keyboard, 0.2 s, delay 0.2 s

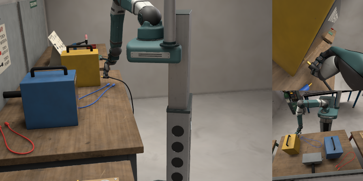R -227 597 2091, -21 98 -1, -22 -4 97, 15, tips 16 32 124, 23 63 125, 5 62 125. Base. Camera 1507, -1 32 95, 100 3 0

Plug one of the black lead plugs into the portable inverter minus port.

> x15 index 0 -2 -1
